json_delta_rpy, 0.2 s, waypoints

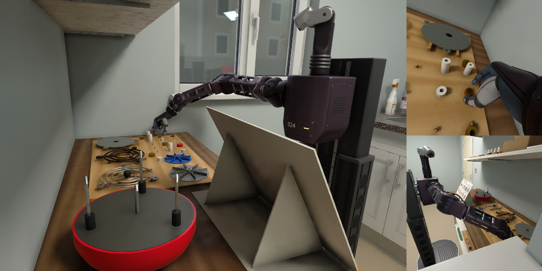R 361 -664 35, 17 20 -97, 76 -65 0, 19, tips 13 17 104, 13 60 105, 5 37 62, -8 34 55, -18 33 50. Base. Camera 878 577 375, -52 -82 -25, -85 53 2

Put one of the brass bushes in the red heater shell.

{"arm": {"position": {"x": -0.2, "y": -0.1, "z": -10.9}, "grip": 0.17, "thumb": {"thumb_x": -1.0, "thumb_y": 2.9, "thumb_z": 0.0}, "index": {"index_x": -0.6, "index_y": -5.0, "index_z": 0.0}, "middle": {"middle_x": 0.0, "middle_y": 0.0, "middle_z": 0.1}, "ring": {"ring_x": -0.1, "ring_y": -0.1, "ring_z": -0.4}, "little": {"little_x": 0.2, "little_y": 0.1, "little_z": -0.1}}}
